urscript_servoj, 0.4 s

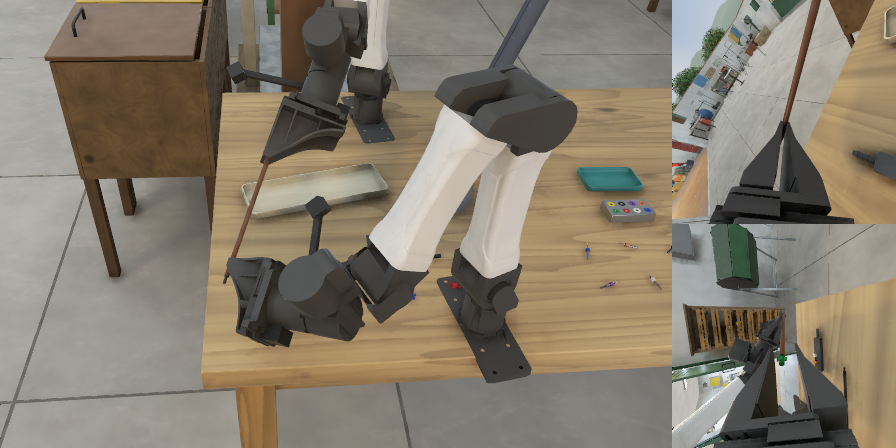R joints 59 -2 121 1 91 -110, 339 84 195, 46 74 -49, 6 -58 -81, 28. L joints -13 1 152 -35 38 99, 408 218 113, 71 -64 -30, -54 -23 -81, 6. Camera 452 842 708, -21 -73 -64, -97 25 4
servoj([1.0355, -0.0389, 2.1158, 0.0111, 1.5874, -1.9223]) # right
rq_move(159) # right
servoj([-0.2350, 0.0187, 2.6579, -0.6022, 0.6689, 1.7235]) # left
rq_move(236) # left

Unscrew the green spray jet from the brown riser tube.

servoj([1.0403, -0.0072, 1.9868, 0.1140, 1.5838, -1.1725]) # right
rq_move(160) # right
servoj([-0.2350, 0.0187, 2.6579, -0.6022, 0.6712, 1.7235]) # left
rq_move(255) # left
